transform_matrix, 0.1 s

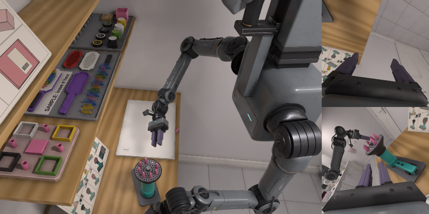R 399 -117 190, 18 96 -21, 76 -27 -59, 23. L 478 301 204, 47 6 -88, -2 100 6, 94. Base. Camera 515 698 1175, -11 -73 -67, -99 12 4
right matrix: 0.628 0.758 0.175 0.399 0.053 -0.266 0.962 -0.117 0.777 -0.595 -0.207 0.190; gripper: 0.023
left matrix: -0.880 -0.016 0.475 0.478 0.014 0.998 0.060 0.301 -0.475 0.060 -0.878 0.204; gripper: 0.094
base: 0.000 0.000 0.000

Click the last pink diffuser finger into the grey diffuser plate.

right matrix: 0.829 0.534 0.165 0.371 0.073 -0.396 0.915 -0.155 0.555 -0.747 -0.367 0.161
left matrix: -0.880 -0.017 0.475 0.478 0.014 0.998 0.061 0.301 -0.475 0.060 -0.878 0.204
